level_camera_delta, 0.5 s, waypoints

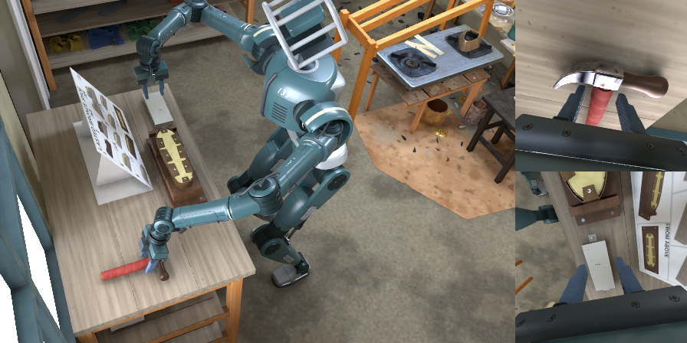R -291 1296 1429, 2 100 1, -92 2 -40, 46. L -251 1452 825, -32 94 -12, 38 1 -92, 51. Base. Camera 1476, 5 77 64, 100 -7 0

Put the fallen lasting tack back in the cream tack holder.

R500500500 L564359478500500500500 B500500500
